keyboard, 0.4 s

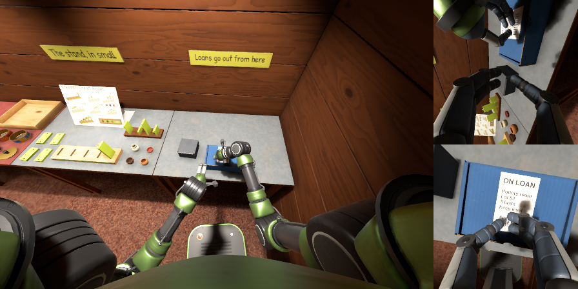R 28 782 434, -7 93 37, 98 0 18, 6, tips 0 -12 145, 12 11 147, -12 11 147. L -71 720 327, 7 50 87, -5 87 -49, 15, tips 0 17 145, 12 -15 146, -12 -16 147. Base. Head -3 56. Camera 1685, 0 83 56, 100 0 0

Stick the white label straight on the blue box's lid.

R> f2
